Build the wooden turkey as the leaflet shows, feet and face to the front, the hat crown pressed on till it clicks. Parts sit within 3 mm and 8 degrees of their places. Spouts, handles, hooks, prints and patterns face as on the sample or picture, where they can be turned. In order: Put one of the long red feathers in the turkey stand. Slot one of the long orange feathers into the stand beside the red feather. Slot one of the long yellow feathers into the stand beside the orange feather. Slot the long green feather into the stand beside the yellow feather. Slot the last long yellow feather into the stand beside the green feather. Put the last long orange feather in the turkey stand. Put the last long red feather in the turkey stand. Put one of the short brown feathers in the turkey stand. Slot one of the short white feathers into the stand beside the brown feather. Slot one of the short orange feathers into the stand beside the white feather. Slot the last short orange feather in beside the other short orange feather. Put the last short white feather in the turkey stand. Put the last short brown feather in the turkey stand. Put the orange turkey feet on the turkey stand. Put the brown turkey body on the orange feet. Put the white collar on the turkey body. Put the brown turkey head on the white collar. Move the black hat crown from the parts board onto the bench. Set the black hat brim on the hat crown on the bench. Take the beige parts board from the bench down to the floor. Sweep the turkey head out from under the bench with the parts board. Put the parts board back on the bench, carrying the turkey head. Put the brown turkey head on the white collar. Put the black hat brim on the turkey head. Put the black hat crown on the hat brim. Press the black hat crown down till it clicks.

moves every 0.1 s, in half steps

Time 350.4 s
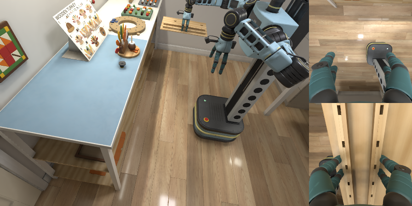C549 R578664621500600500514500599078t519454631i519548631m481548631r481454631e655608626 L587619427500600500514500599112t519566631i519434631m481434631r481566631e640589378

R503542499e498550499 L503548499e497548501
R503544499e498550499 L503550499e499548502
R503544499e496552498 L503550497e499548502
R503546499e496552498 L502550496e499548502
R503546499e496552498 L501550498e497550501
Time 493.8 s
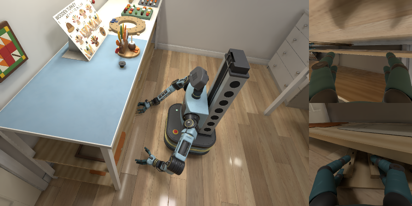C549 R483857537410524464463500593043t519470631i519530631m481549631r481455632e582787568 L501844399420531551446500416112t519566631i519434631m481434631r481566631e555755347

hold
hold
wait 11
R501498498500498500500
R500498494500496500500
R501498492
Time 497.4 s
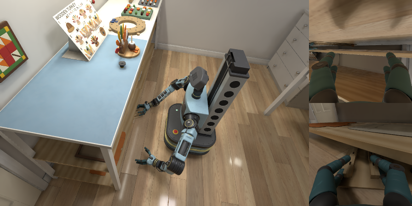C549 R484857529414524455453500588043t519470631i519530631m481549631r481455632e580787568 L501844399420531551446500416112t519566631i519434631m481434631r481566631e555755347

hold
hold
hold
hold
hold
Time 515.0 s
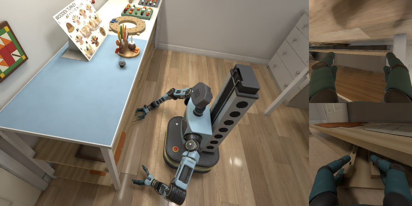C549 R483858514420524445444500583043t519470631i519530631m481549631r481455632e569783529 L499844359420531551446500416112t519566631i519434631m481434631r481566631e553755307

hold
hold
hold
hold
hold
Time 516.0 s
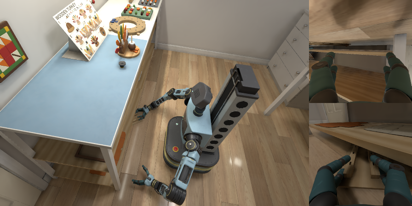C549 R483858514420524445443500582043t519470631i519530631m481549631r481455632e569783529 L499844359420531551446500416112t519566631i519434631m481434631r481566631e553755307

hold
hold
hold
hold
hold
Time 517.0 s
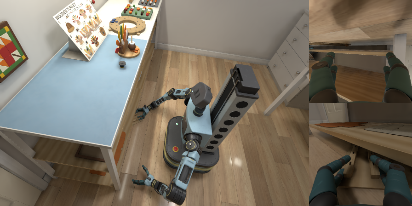C549 R483858514420524445443500582043t519470631i519530631m481549631r481455632e569783529 L499844359420531551446500416112t519566631i519434631m481434631r481566631e553755307

R501498492
R502498490499496502500
R503498488499496502500
R501498487499494502500
R502498486500494500500
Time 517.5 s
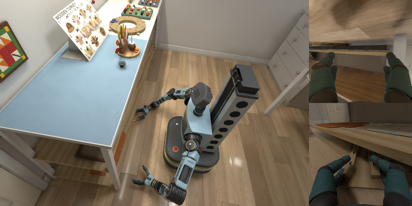C549 R483858513421523444442500582043t519470631i519530631m481550631r481455632e569783529 L499844359420531551446500416112t519566631i519434631m481434631r481566631e553755307

R502498486500492500500
R504496486500492500500
R504496486500490500500
R504496484e487494499
R503496484500490500500
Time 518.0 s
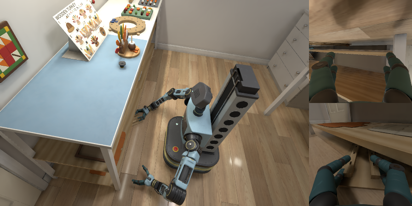C549 R484858511422524443441500581043t519470631i519530631m481550631r481456632e569782529 L499844359420531551446500416112t519566631i519434631m481434631r481566631e553755307

R503496484500490500500
R503496484500488500500
R504496484
R504496484499488502500
R504496484499488502500
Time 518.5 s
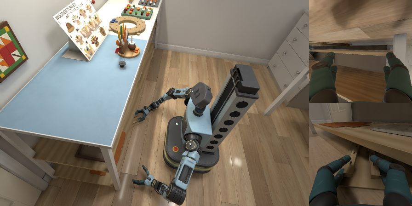C549 R484858509423524441440500580043t519470631i519530631m481550631r481456632e568781529 L499844359420531551446500416112t519566631i519434631m481434631r481566631e553755307

R504496484499486502500
R504496484
R503496488500488500500
R502496490
hold
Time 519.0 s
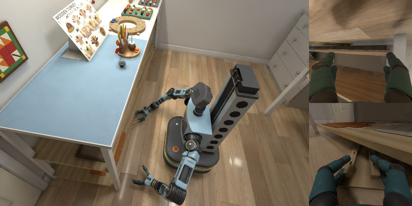C549 R484858507424524439437500578043t519470631i519530631m481550631r481456632e568782529 L499844359420531551446500416112t519566631i519434631m481434631r481566631e553755307

hold
hold
hold
hold
hold
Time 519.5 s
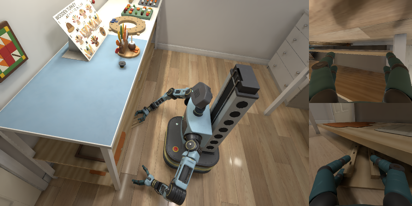C549 R484858506425524438437500577043t519470631i519530631m481550631r481455632e567782529 L499844359420531551446500416112t519566631i519434631m481434631r481566631e553755307

hold
hold
hold
hold
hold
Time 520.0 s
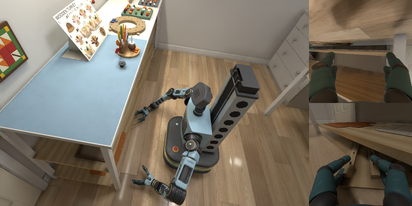C549 R484858506426524438436500577043t519470631i519530631m481549631r481455632e567782528 L499844359420531551446500416112t519566631i519434631m481434631r481566631e553755307

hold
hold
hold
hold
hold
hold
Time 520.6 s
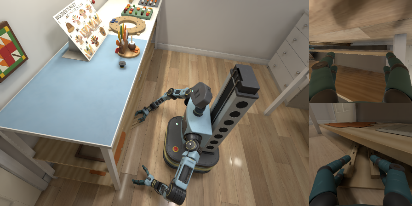C549 R484857506426524437435500576043t519470631i519530631m481549631r481455632e567782528 L499844359420531551446500416112t519566631i519434631m481434631r481566631e553755307

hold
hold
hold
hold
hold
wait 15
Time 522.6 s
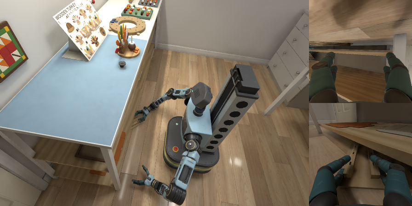C549 R484857506427524436435500576043t519470631i519530631m481549631r481455632e567782528 L499844359420531551446500416112t519566631i519434631m481434631r481566631e553755307

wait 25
R499498497500498500500
R500498494
R500496489500496500500
R501496487499494502500
R501496487
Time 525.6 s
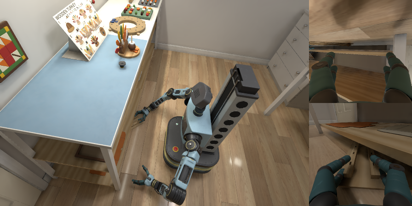C549 R484857505427524436434500575043t519470631i519530631m481549631r481455632e566782528 L499844359420531551446500416112t519566631i519434631m481434631r481566631e553755307

R501498487500492500500
R501498487500492500500
R501496487
R502496486500490500500e483496493
R502496486e482496492
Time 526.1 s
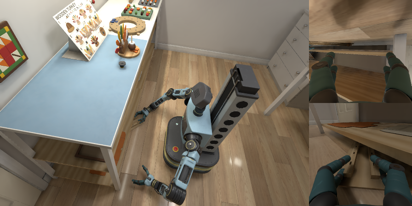C549 R484858503428524434432500574043t519470631i519530631m481550631r481456632e566782528 L499844359420531551446500416112t519566631i519434631m481434631r481566631e553755307

R502496486500488500500e481496490
R502496486e482498490
R503496484499488502500
R503496484499488502500
R503496484499486502500
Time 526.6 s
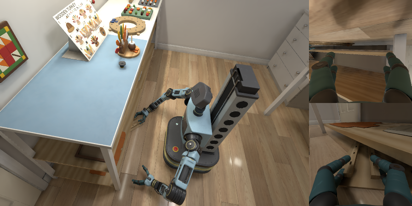C549 R485858501430524433431500572043t519470631i519530631m481550631r481456632e564781527 L499844359420531551446500416112t519566631i519434631m481434631r481566631e553755308

R503496484
hold
hold
R502496494500492500500
hold
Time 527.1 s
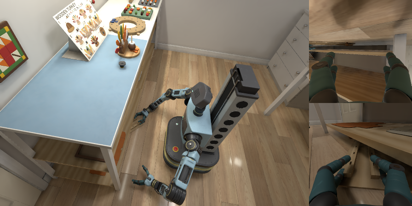C549 R485858499432523431429500570043t519470631i519530631m481550631r481455632e563781526 L499844359420531551446500416112t519566631i519434631m481434631r481566631e553755307

hold
hold
hold
hold
hold
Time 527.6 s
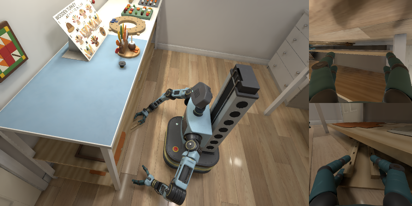C549 R485858499432524430428500570043t519470631i519530631m481550631r481455632e563781526 L499844359420531551446500416112t519566631i519434631m481434631r481566631e553755307

hold
hold
hold
R501496498
hold
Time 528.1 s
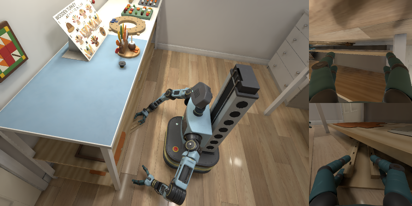C549 R485858499433524430428500569043t519470631i519530631m481549631r481455632e563781526 L499844359420531551446500416112t519566631i519434631m481434631r481566631e553755307

hold
hold
hold
hold
hold
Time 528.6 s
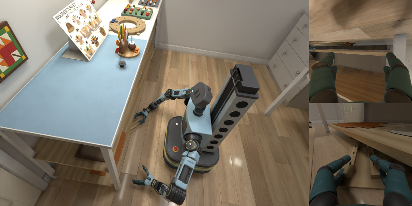C549 R485857499433524429427500569043t519470631i519530631m481549631r481455632e563781525 L499844359420531551446500416112t519566631i519434631m481434631r481566631e553755307

hold
hold
hold
hold
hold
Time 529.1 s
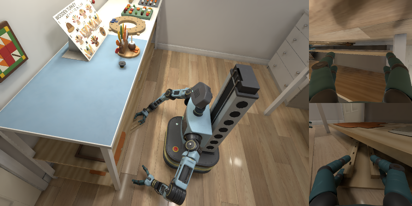C549 R485857499434524429427500568043t519470631i519530631m481549631r481455632e563781525 L499844359420531551446500416112t519566631i519434631m481434631r481566631e553755307

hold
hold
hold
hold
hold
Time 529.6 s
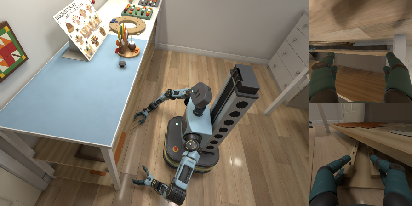C549 R485857499434524429427500568043t519470631i519530631m481549631r481455632e562781525 L499844359420531551446500416112t519566631i519434631m481434631r481566631e553755307

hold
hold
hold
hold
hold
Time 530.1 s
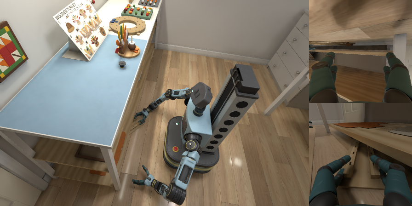C549 R485857499434524429427500568043t519470631i519530631m481549631r481455632e562781525 L499844359420531551446500416112t519566631i519434631m481434631r481566631e553755307

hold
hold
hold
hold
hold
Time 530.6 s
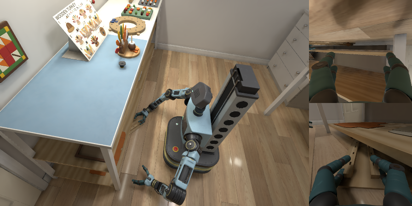C549 R485857498434524429427500568043t519470631i519530631m481549631r481455632e562781525 L499844359420531551446500416112t519566631i519434631m481434631r481566631e553755307

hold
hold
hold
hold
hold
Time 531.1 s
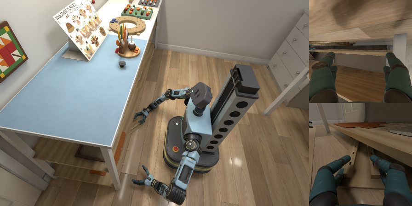C549 R485857498434524429427500568043t519470631i519530631m481549631r481455632e562781525 L499844359420531551446500416112t519566631i519434631m481434631r481566631e553755307

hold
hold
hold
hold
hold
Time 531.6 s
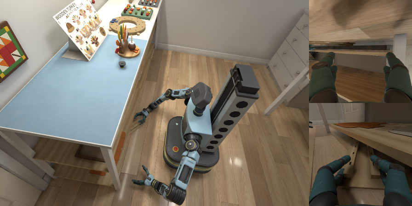C549 R485857498434524429427500568043t519470631i519530631m481549631r481455632e562781525 L499844359420531551446500416112t519566631i519434631m481434631r481566631e553755307

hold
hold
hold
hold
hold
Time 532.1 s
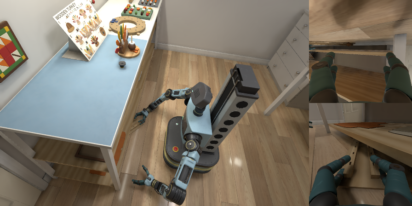C549 R485857498434524429427500568043t519470631i519530631m481549631r481455632e562781525 L499844359420531551446500416112t519566631i519434631m481434631r481566631e553755307

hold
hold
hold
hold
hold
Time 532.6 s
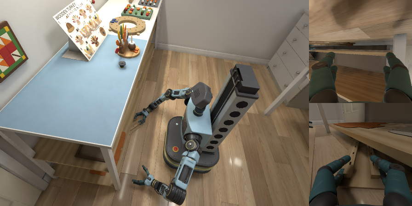C549 R485857498434524429427500568043t519470631i519530631m481549631r481455632e562781525 L499844359420531551446500416112t519566631i519434631m481434631r481566631e553755307

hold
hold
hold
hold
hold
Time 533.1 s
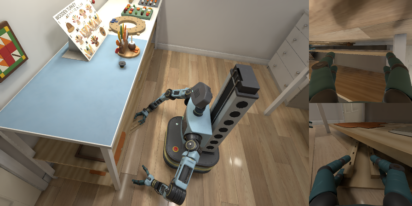C549 R485857498434524429427500568043t519470631i519530631m481549631r481455632e562781525 L499844359420531551446500416112t519566631i519434631m481434631r481566631e553755307

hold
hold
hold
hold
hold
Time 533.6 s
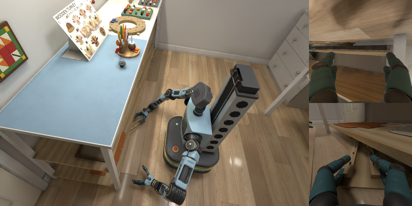C549 R485857498434524429427500568043t519470631i519530631m481549631r481455632e562781525 L499844359420531551446500416112t519566631i519434631m481434631r481566631e553755307

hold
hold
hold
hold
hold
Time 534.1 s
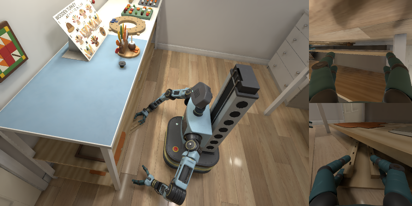C549 R485857498434524429427500568043t519470631i519530631m481549631r481455632e562781525 L499844359420531551446500416112t519566631i519434631m481434631r481566631e553755307

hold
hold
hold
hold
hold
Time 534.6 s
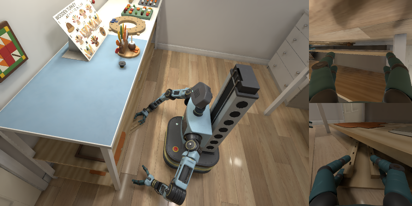C549 R485857498434524429427500568043t519470631i519530631m481549631r481455632e562781525 L499844359420531551446500416112t519566631i519434631m481434631r481566631e553755307

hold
R501498498500498500500
R500498494500496500500
R500498489500494500500
R500496489500494500500
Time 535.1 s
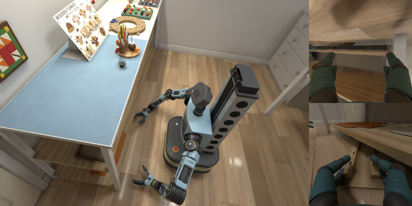C549 R485857498435524428426500567043t519470631i519530631m481549631r481455632e562781525 L499844359420531551446500416112t519566631i519434631m481434631r481566631e553755307

R501496487500492500500
R501496487
R501498487499490502500
R504496486499490502500
R504496486500488500500
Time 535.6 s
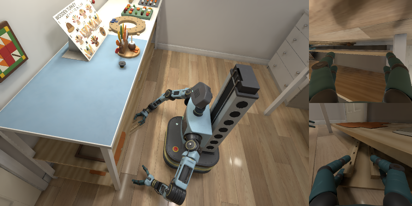C549 R485858496436524427425500566043t519470631i519530631m481550631r481456632e561782524 L499844359420531551446500416112t519566631i519434631m481434631r481566631e553755308

R504496484500488500500
R504496486500488500500
R501496487500488500500
R501496487
R502496486500488500500
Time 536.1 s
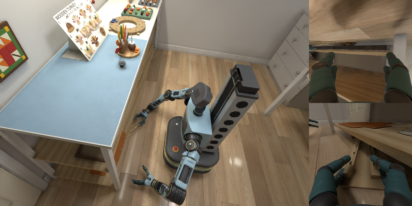C549 R485858494439524424422500563043t519470631i519530631m481550631r481456632e560782523 L499844359420531551446500416112t519566631i519434631m481434631r481566631e553755308

R504496486499488502500
R504496486499486502500
R504496486
R504496491500490500500
hold
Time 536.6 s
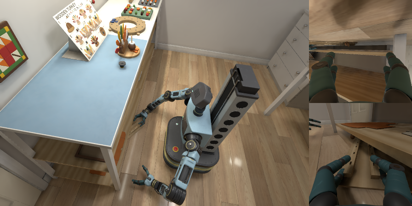C549 R485858492442523422420500560043t519470631i519530631m481550631r481456632e559783521 L499844359420531551446500416112t519566631i519434631m481434631r481566631e553755308

R504496495
hold
hold
hold
hold
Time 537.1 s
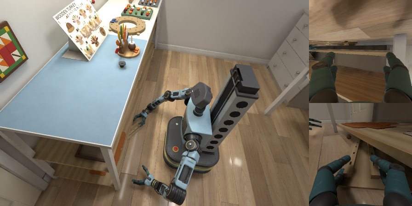C549 R485858492442524422420500560043t519470631i519530631m481550631r481455632e559782521 L499844359420531551446500416112t519566631i519434631m481434631r481566631e553755307

hold
hold
hold
hold
hold
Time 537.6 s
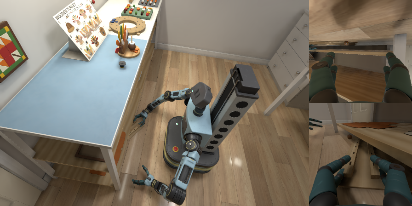C549 R485858492443524421419500559043t519470631i519530631m481549631r481455632e559783521 L499844359420531551446500416112t519566631i519434631m481434631r481566631e553755307

hold
hold
hold
hold
hold
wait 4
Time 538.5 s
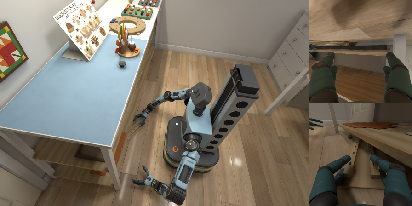C549 R485857492444524421419500558043t519470631i519530631m481549631r481455632e559783520 L499844359420531551446500416112t519566631i519434631m481434631r481566631e553755307

hold
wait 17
R502498496500498500500
R504498495500496500500
R505496493
R508496492500494500500
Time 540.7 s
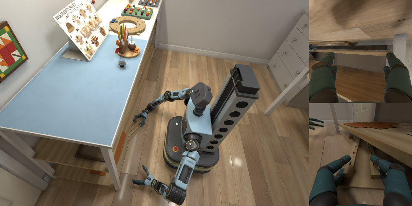C549 R486857491445524420418501557043t519470631i519530631m481549631r481455632e559783520 L499844359420531551446500416112t519566631i519434631m481434631r481566631e553755307

R508496492500494500500
R508498491500492500500
R508498491500492500500
R508496491499490502500
R508496491
